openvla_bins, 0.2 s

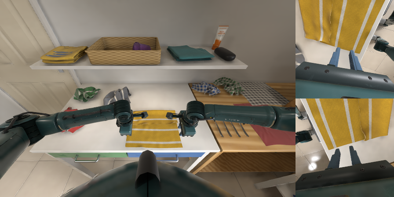R 178 171 561, 0 60 80, 0 -80 60, 28. L -96 167 560, -1 60 80, 1 80 -60, 28. Base. Head 0 43. Camera 1404, 0 -73 -68

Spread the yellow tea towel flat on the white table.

127 145 126 113 128 128 66 123 146 126 113 128 128 65 128 128 128 128 128
